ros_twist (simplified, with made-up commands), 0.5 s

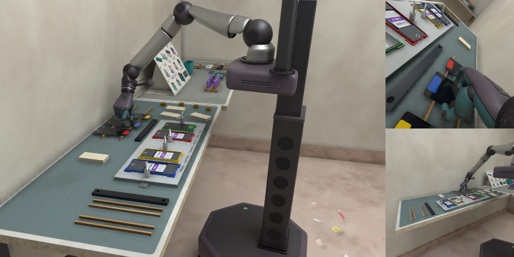R 583 142 12, 0 -1 -100, -14 99 -1, 40, tips 16 10 114, 15 85 113, 6 44 65, -9 41 57, -21 41 52. Base. Camera -148 1353 573, 31 -87 -39, -94 -34 1

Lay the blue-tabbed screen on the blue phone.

twist: {linear: {x: -0.017, y: 0.019, z: 0.068}, angular: {x: 0.00, y: 0.00, z: 0.00}}
gripper: {position: 0.025}
thumb: {thumb_x: 0.000, thumb_y: 0.000, thumb_z: 0.000}
index: {index_x: 0.000, index_y: 0.000, index_z: 0.000}
middle: {middle_x: 0.000, middle_y: 0.001, middle_z: -0.002}
ring: {ring_x: -0.001, ring_y: 0.005, ring_z: -0.003}
little: {little_x: -0.001, little_y: 0.002, little_z: -0.003}
cmd_vel: {linear: {x: 0.000, y: 0.000}, angular: {z: 0.000}}
